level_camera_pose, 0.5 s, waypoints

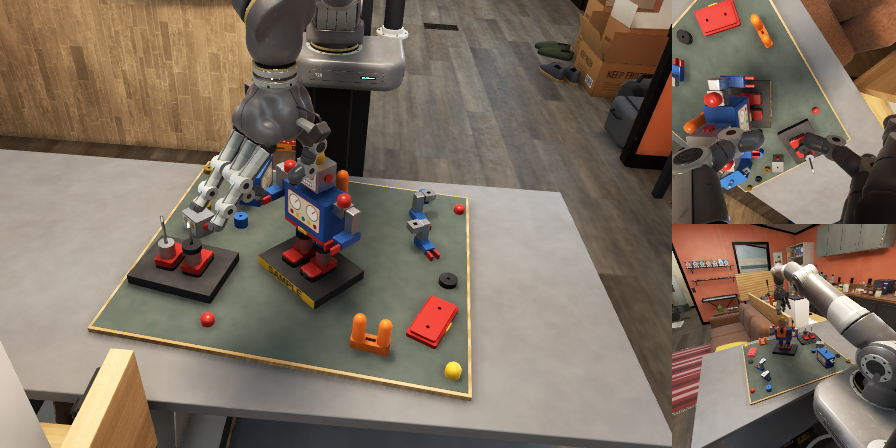R -68 475 708, 0 100 2, -75 1 -67, 47, tips 0 -36 158, 30 124 157, 0 34 160, -30 118 163. Base. Camera 752, 3 60 80, 100 -5 0
R483619427500600502425501433047t500500500i500500500m500500500r500500500 B500500500

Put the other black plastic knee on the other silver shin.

R509589444500600501418501443047i500499501r500505495
